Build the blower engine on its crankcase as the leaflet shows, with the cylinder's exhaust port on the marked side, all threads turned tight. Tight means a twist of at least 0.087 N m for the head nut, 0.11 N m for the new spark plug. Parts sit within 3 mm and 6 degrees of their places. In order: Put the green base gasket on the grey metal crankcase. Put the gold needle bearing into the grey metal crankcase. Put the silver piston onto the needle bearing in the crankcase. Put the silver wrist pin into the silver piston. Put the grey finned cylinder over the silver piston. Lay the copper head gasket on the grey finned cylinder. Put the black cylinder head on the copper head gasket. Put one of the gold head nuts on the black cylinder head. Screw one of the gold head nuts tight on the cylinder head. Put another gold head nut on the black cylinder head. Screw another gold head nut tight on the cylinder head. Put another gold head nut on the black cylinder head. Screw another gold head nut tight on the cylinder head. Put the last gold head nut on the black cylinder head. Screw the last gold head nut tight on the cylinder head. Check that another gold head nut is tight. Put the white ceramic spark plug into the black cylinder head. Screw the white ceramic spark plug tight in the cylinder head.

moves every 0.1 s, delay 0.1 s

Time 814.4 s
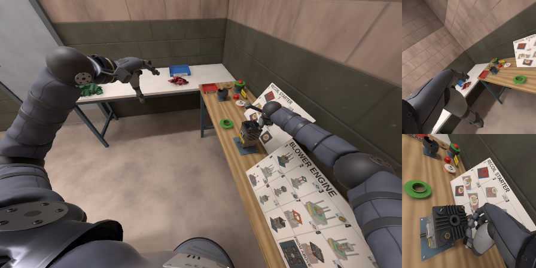C546 R583633387500600501555500584000t517536606i519556608m507545563r490543556l478542551e596576289 L453560365517588544469547417096t515513623i524394624m506394626r490460566l478461560e382579293

R500500498500507500500
R500500498499507500500
R500500498499507500500
R500500498500507500500
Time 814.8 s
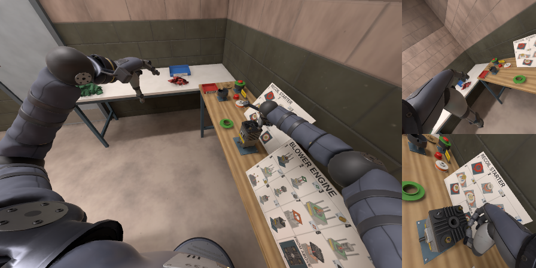C546 R583633387500600501564500577000t516536606i519556608m507545563r490543556l478542551e593576291 L453560365517588544469547417096t515513623i524394624m506394626r490460566l478461560e382579293

R500500498500507500500
R500500498500507500500
R500500497500507500500
R500500497499507500500
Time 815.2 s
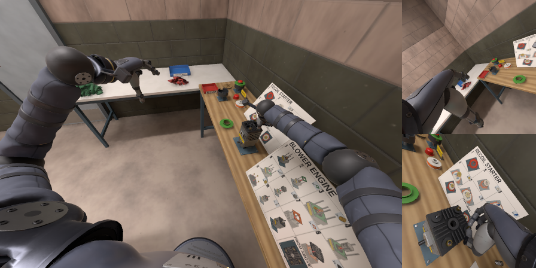C546 R583633387500600501571499570000t516536606i519556608m507545563r490543556l478542551e590576292 L453560365517588544469547417096t515513623i524394624m506394626r490460566l478461560e382579293

R500500497499507500500
R500500497500507500500
R500500497500507500500
R500500497500507501500
